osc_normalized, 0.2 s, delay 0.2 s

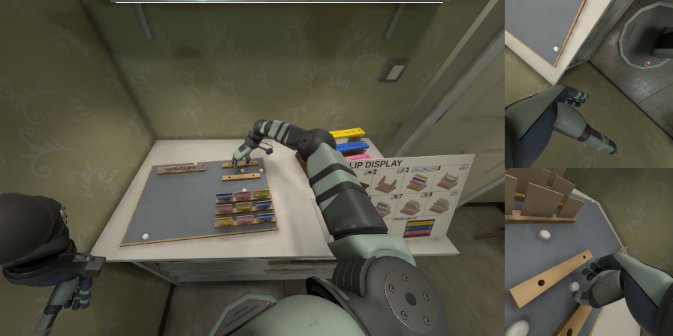R 619 -221 47, 1 0 -100, 8 100 0, 30, tips 12 18 105, 20 61 106, 6 61 105, -8 34 55. L 265 249 226, -71 44 -55, -62 0 79, 81, tips 13 10 103, 18 -89 104, 3 -90 105, -11 -90 102. Base. Head -26 47. Camera 126 -35 606, 61 -30 -73, -43 -90 0

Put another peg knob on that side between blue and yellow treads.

[0.001, -0.001, -0.045, 0.000, 0.000, 0.000, 0.24, 0.000, 0.000, 0.000, 0.000, 0.000, 0.000, 0.000, 0.000, 0.000, 0.000, 0.000, 0.000, 0.000, 0.000, 0.000, 0.000, 0.000, 0.000, -1.00, 0.000, 0.000, 0.000, 0.000, 0.000, 0.000, 0.000, 0.000, 0.000, 0.000, 0.000, 0.000, 0.000, 0.000, 0.000, 0.000, 0.000]
